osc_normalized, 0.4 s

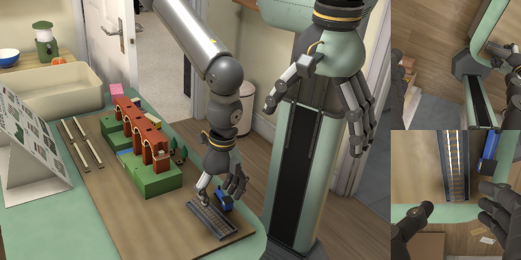R 480 38 116, -1 0 -100, -96 26 1, 58, tips 0 -39 145, 23 37 147, 0 37 146, -23 37 147. L 563 256 443, 0 0 -100, 0 -100 0, 126, tips 0 76 145, 23 -74 147, 0 -74 147, -23 -74 147. Base. Camera 1055 432 729, -66 -54 -53, -65 76 2

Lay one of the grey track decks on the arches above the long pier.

[0.014, 0.084, -0.232, 0.000, 0.000, 0.000, 0.07, 0.000, 0.000, 0.000, 0.000, 0.000, 0.000, 0.000, 0.000, 0.000, 0.000, 0.000, 0.000, -0.001, -0.002, 0.001, 0.000, 0.000, 0.000, -1.00, 0.000, 0.000, 0.000, 0.000, 0.000, 0.000, 0.000, 0.000, 0.000, 0.000, 0.000, 0.000, 0.000, 0.000, 0.000]
